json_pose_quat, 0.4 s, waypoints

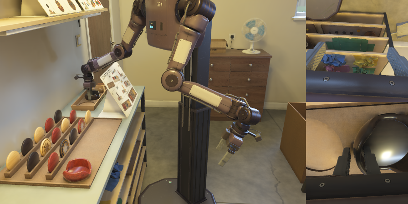R 280 -676 36, 0 0 -100, -57 -82 -1, 23. L 86 411 70, 35 -29 -89, 64 77 0, 110. Base. Camera 820 1081 696, -48 -79 -37, -85 52 -2
{"right": {"position": [0.280, -0.676, 0.036], "rotation": [0.003, -0.954, 0.299, 0.000], "gripper": 0.023}, "left": {"position": [0.086, 0.411, 0.070], "rotation": [0.220, 0.331, 0.914, -0.080], "gripper": 0.110}, "base": [0.000, 0.000, 0.000]}

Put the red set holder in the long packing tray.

{"right": {"position": [0.280, -0.677, 0.036], "rotation": [0.000, -0.954, 0.299, 0.000], "gripper": 0.028}, "left": {"rotation": [0.220, 0.324, 0.917, -0.079]}, "base": [0.001, 0.000, -0.001]}
